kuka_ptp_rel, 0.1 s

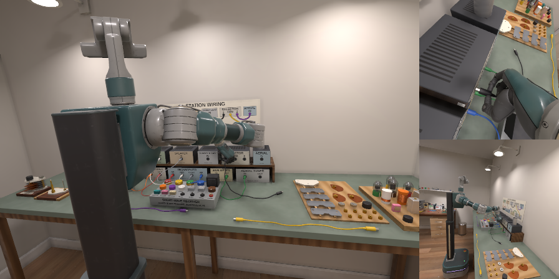R joints 72 40 -80 83 53 -91 146, 644 -217 139, 33 29 -90, -8 -94 -33, 3, tips 19 34 106, 20 57 108, 7 46 62, -10 43 56, -22 42 51. Torso joints 771. Base. Camera -475 -360 529, 96 20 -21, 19 -98 -6

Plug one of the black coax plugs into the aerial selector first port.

PTP_REL {A1 0.11, A2 -0.33, A3 0.04, A4 -0.62, A5 0.01, A6 0.06, A7 -0.30}
GRIP(0.0)
SET_thumb({thumb_x 0.1, thumb_y 1.0, thumb_z -0.1})
